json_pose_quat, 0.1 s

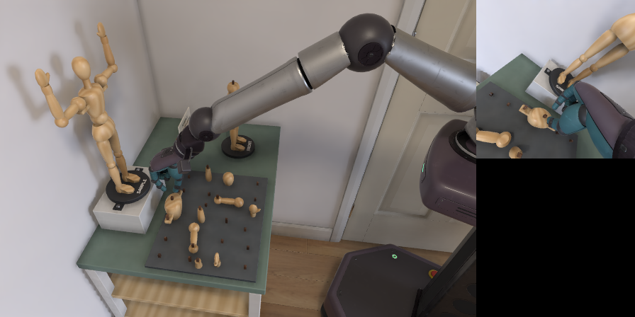R 693 381 118, 0 0 -100, 91 42 0, 8, tips 15 31 125, 15 63 125, 7 44 74, -10 40 66, -21 39 60. Camera 218 763 745, 41 -62 -67, -84 -55 -1
{"arm": {"position": [0.693, 0.381, 0.118], "rotation": [0.000, -0.540, -0.841, 0.000], "gripper": 0.008, "thumb": [0.015, 0.031, 0.125], "index": [0.015, 0.063, 0.125], "middle": [0.007, 0.044, 0.074], "ring": [-0.010, 0.040, 0.066], "little": [-0.021, 0.039, 0.060]}}

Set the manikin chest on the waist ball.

{"arm": {"position": [0.693, 0.381, 0.100], "middle": [0.006, 0.044, 0.074], "little": [-0.021, 0.039, 0.059]}}
